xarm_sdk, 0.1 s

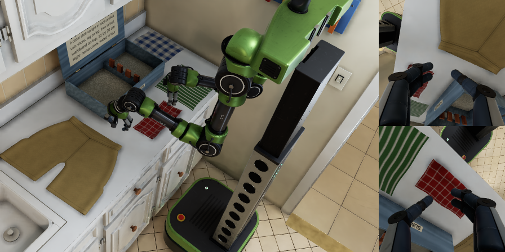R 429 28 126, 0 0 -100, -73 68 0, 34, tips 0 -26 145, 12 25 146, -12 25 147. L 478 334 158, 5 -14 -99, 91 41 -1, 35, tips 0 27 146, 12 -25 147, -12 -25 147. Base. Camera -259 1169 1539, 28 -58 -77, -79 -59 15
right.set_servo_cartesian([428.5, 28.3, 125.9, -180.0, -0.1, -133.1])
right.set_gripper_position(232)
right.move_thumb(0.0, -26.2, 145.5)
right.move_index(11.5, 25.4, 146.2)
right.move_middle(-11.5, 25.3, 146.6)
left.set_servo_cartesian([477.6, 334.5, 157.7, -179.1, 8.4, 114.5])
left.set_gripper_position(234)
left.move_thumb(0.0, 26.5, 145.6)
left.move_index(11.5, -25.2, 146.5)
left.move_middle(-11.5, -25.2, 146.7)
base.move(0.0, 0.0, 0.0)

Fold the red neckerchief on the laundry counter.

right.set_servo_cartesian([436.4, 41.7, 110.5, -180.6, 0.6, -143.6])
right.move_thumb(0.0, -25.4, 145.4)
right.move_index(11.5, 24.6, 146.2)
left.set_servo_cartesian([479.0, 342.0, 157.2, -179.1, 8.4, 115.0])
left.set_gripper_position(235)
left.move_thumb(0.0, 26.3, 145.6)
left.move_index(11.5, -24.6, 146.4)
left.move_middle(-11.5, -24.7, 146.6)
